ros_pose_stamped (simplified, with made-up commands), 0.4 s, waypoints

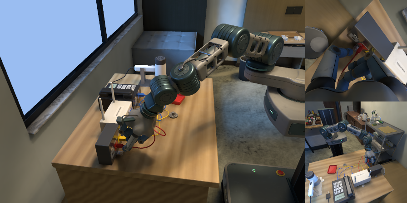R 705 305 60, 50 0 -87, -1 -100 0, 25, tips 0 -25 158, -16 0 127, 0 20 157, 23 0 96. Camera 493 912 638, 16 -83 -54, -99 -17 -3
pose: {position: {x: 0.7049, y: 0.3054, z: 0.0599}, orientation: {x: 0.966, y: -0.005, z: 0.257, w: 0.000}}
gripper: {position: 0.0254}
thumb: {thumb_x: 0.0000, thumb_y: -0.0246, thumb_z: 0.1576}
index: {index_x: -0.0157, index_y: 0.0000, index_z: 0.1270}
middle: {middle_x: 0.0000, middle_y: 0.0197, middle_z: 0.1572}
ring: {ring_x: 0.0227, ring_y: 0.0000, ring_z: 0.0962}

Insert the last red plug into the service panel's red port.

pose: {position: {x: 0.6627, y: 0.3069, z: 0.1117}, orientation: {x: 0.972, y: -0.004, z: 0.234, w: -0.001}}
gripper: {position: 0.0252}
thumb: {thumb_x: 0.0000, thumb_y: -0.0252, thumb_z: 0.1572}
index: {index_x: -0.0192, index_y: 0.0000, index_z: 0.1232}
middle: {middle_x: 0.0000, middle_y: 0.0197, middle_z: 0.1573}
ring: {ring_x: 0.0235, ring_y: 0.0000, ring_z: 0.0980}
